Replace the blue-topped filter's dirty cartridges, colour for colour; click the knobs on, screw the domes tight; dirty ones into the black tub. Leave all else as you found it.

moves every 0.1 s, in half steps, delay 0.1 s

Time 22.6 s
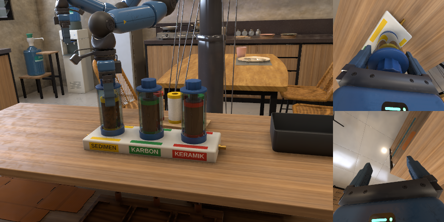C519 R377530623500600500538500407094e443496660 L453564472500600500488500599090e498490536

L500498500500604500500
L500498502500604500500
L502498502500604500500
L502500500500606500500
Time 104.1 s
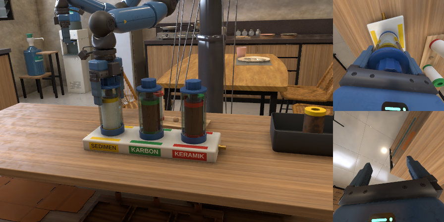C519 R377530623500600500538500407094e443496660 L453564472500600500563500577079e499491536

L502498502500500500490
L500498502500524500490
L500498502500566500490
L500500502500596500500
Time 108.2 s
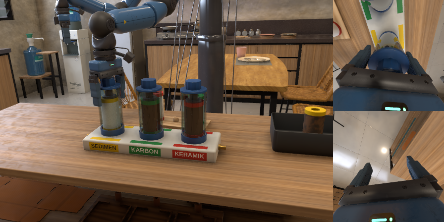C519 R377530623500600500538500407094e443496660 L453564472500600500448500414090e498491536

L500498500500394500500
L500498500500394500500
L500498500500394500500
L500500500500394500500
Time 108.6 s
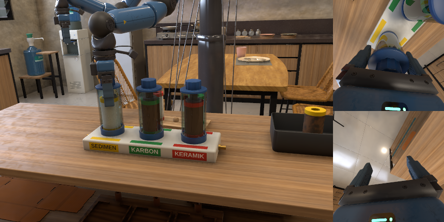C519 R377530623500600500538500407094e443496660 L453564472500600500526500404090e498491536

L502500500500394500500
L502498502500394500500
L500498502500396500500
L500500500500394500500
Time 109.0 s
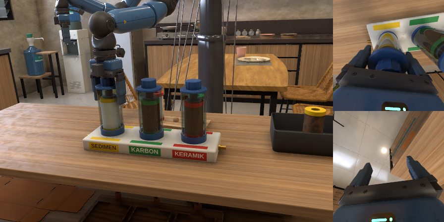C519 R377530623500600500538500407094e443496660 L453564472500600500588500452090e499491536

L500500500500394500500
L500498500500394500500
L500498500498394500500
L500500500498394500500
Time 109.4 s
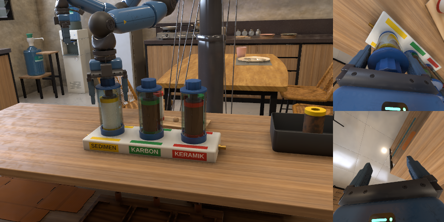C519 R377530623500600500538500407094e443496660 L453564472500600500595500530090e498490536

L500500502500402500500
L500500502500440500500
L500500500500478500500
hold
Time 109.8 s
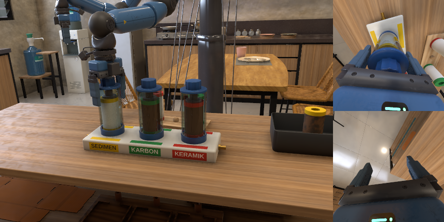C519 R377530623500600500538500407094e443496660 L453564472500600500564500577090e498491536

hold
L502498500500502500460
L502498500500502500460
L500500500500500500460
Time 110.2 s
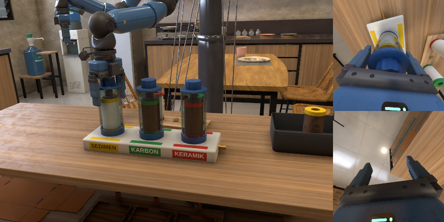C519 R377530623500600500538500407094e443496660 L453564472500600500564500577090e498491536

hold
hold
L500498502500500500460
L500498502500508500490
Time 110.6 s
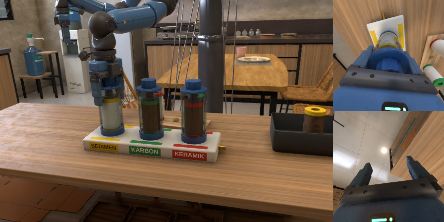C519 R377530623500600500538500407094e443496660 L453564472500600500563500577079e498490536

L500498502500546500490
L500498502500584500490
L500498502500602500500
L500498502500606500500
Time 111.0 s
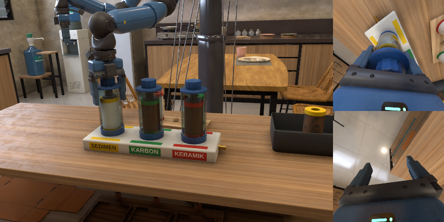C519 R377530623500600500538500407094e443496660 L453565472500600500590500544079e498491536

L500498502500606500500
L500498502500606500500
L500498502500606500500
L502498502500606500500
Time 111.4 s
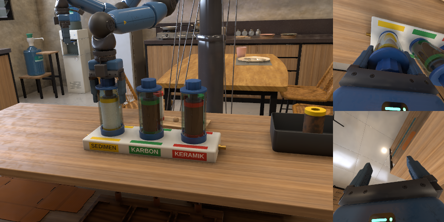C519 R377530623500600500538500407094e443496660 L453565472500600500594500465079e499491536

L502498502500606500500
L502498502500606500500
L500498502500606500500
L500498502500606500500
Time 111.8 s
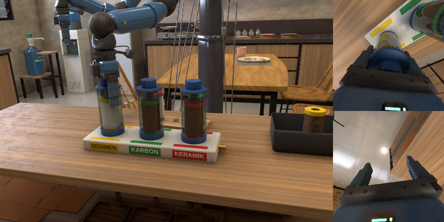C519 R377530623500600500538500407094e443496660 L453565472500600500540500408079e499491536

L502498502500606500500
L502498502500606500500
L502498502500606500500
L502498502500606500500
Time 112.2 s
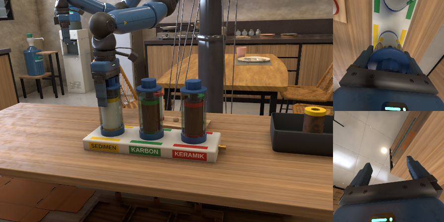C519 R377530623500600500538500407094e443496660 L453565472500600500461500408079e499491536

L502498502500606500500
L502498502500606500500
L502498500500606500500
L502498500500602500500
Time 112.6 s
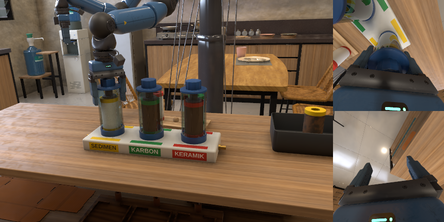C519 R377530623500600500538500407094e443496660 L453565472500600500406500465079e499491536

L502498500500578500500
L502498500500552500500
L502498500500526500500
L500498502500512500500
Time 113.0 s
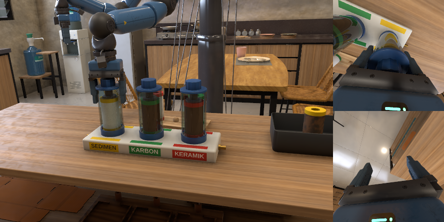C519 R377530623500600500538500407094e443496660 L453565472500600500401500511079e499490536

hold
hold
L502498502500512500516
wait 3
L500498500
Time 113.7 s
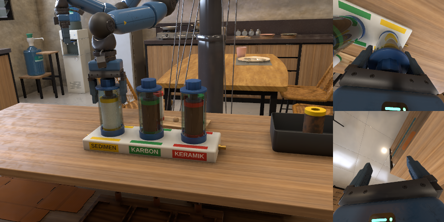C519 R377530623500600500538500407094e443496660 L453565472500600500401500513090e499491536

hold
L500486500
L500460500
L500434500
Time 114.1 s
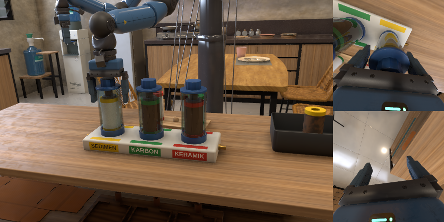C519 R377530623500600500538500407094e443496660 L453564472500600500401500516094e499491536

L502414502
L514412497500498500500
L531428491500496502500
L556452484500496502500
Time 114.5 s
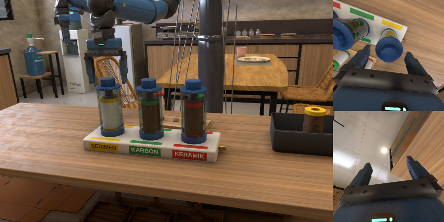C519 R377530623500600500538500407094e443496660 L454547471500600500401500516094e500493537

L583476476502494500500
L598492471502494498500
L602504470500494498500
L589510475500494498500
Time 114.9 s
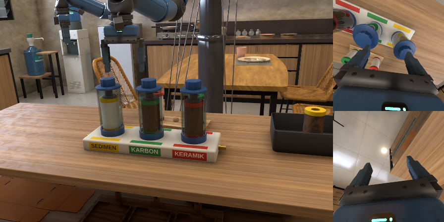C519 R377530623500600500538500407094e443496660 L471540467499600500401499512094e508495536

L564512482
L537510490
L516506497
hold
